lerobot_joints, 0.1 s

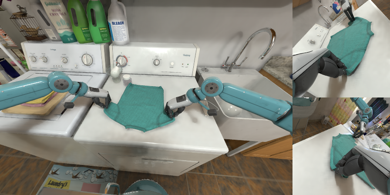R joints 77 46 -77 106 97 -58 -35, 443 -100 932, 0 4 -100, 4 100 4, 0, tips 15 37 126, 22 49 125, 7 50 126. L joints 85 70 -87 112 92 -48 -16, 468 256 941, 0 0 -100, -59 81 0, 0, tips 13 -41 125, 22 -50 125, 6 -49 124. Torso joints 299. Base. Camera 152 7 1355, 69 6 -72, 8 -100 0
{"right_j1.pos": 76.7, "right_j2.pos": 45.6, "right_j3.pos": -77.0, "right_j4.pos": 106.1, "right_j5.pos": 97.0, "right_j6.pos": -58.1, "right_j7.pos": -35.2, "right_grip.pos": 0, "right_thumb_x.pos": 14.7, "right_thumb_y.pos": 37.1, "right_thumb_z.pos": 125.5, "right_index_x.pos": 21.8, "right_index_y.pos": 49.2, "right_index_z.pos": 125.3, "right_middle_x.pos": 6.9, "right_middle_y.pos": 50.4, "right_middle_z.pos": 125.7, "left_j1.pos": 84.8, "left_j2.pos": 69.9, "left_j3.pos": -86.6, "left_j4.pos": 111.9, "left_j5.pos": 92.2, "left_j6.pos": -47.6, "left_j7.pos": -15.9, "left_grip.pos": 0, "left_thumb_x.pos": 13.4, "left_thumb_y.pos": -41.5, "left_thumb_z.pos": 124.5, "left_index_x.pos": 22.0, "left_index_y.pos": -49.6, "left_index_z.pos": 125.5, "left_middle_x.pos": 5.6, "left_middle_y.pos": -48.8, "left_middle_z.pos": 124.4, "t1.pos": 299.0, "forward.pos": 0.0, "left.pos": 0.0, "turn_left.pos": 0.0}

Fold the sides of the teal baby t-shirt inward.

{"right_j1.pos": 76.8, "right_j2.pos": 46.9, "right_j3.pos": -76.5, "right_j4.pos": 106.2, "right_j5.pos": 98.0, "right_j6.pos": -59.0, "right_j7.pos": -36.4, "right_grip.pos": 0, "right_thumb_x.pos": 19.8, "right_thumb_y.pos": 75.1, "right_thumb_z.pos": 106.8, "right_index_x.pos": 17.6, "right_index_y.pos": 26.2, "right_index_z.pos": 113.9, "right_middle_x.pos": 4.9, "right_middle_y.pos": 38.3, "right_middle_z.pos": 119.1, "left_j1.pos": 84.7, "left_j2.pos": 69.3, "left_j3.pos": -86.9, "left_j4.pos": 114.1, "left_j5.pos": 88.6, "left_j6.pos": -47.1, "left_j7.pos": -10.7, "left_grip.pos": 0, "left_thumb_x.pos": 20.0, "left_thumb_y.pos": -75.9, "left_thumb_z.pos": 106.5, "left_index_x.pos": 17.9, "left_index_y.pos": -26.0, "left_index_z.pos": 113.7, "left_middle_x.pos": 5.0, "left_middle_y.pos": -38.9, "left_middle_z.pos": 118.8, "t1.pos": 299.0, "forward.pos": 0.0, "left.pos": 0.0, "turn_left.pos": 0.0}
